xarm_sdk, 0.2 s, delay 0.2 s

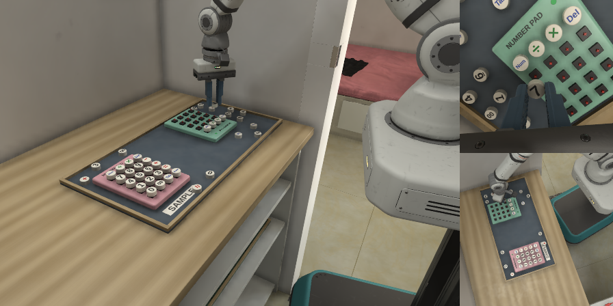R 580 -159 81, -1 0 -100, 77 64 0, 19. Base. Camera 278 765 482, 22 -83 -51, -96 -28 4
arm.set_servo_cartesian([580.0, -158.8, 80.8, -179.8, -0.3, 129.5])
arm.set_gripper_position(145)
base.move(0.0, 0.0, 0.0)

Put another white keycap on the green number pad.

arm.set_servo_cartesian([578.3, -158.2, 48.5, -179.8, -0.4, 129.6])
arm.set_gripper_position(0)
